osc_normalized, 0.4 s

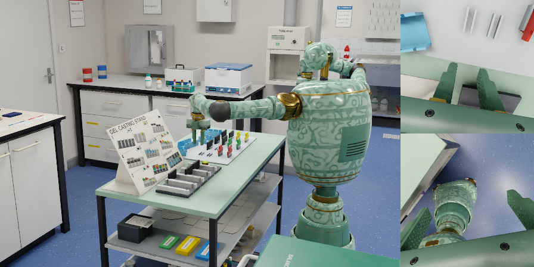R 409 -216 237, 0 0 -100, 0 -100 0, 110. L 394 496 93, 0 0 -100, -81 -58 0, 30. Base. Camera -1421 1541 741, 83 -48 -28, -50 -86 0

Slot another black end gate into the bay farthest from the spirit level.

[0.000, 0.000, 0.000, 0.000, 0.000, 0.000, -1.00, 0.374, -0.457, -0.001, 0.003, -0.002, 0.013, 0.46, 0.000, 0.000, 0.000]
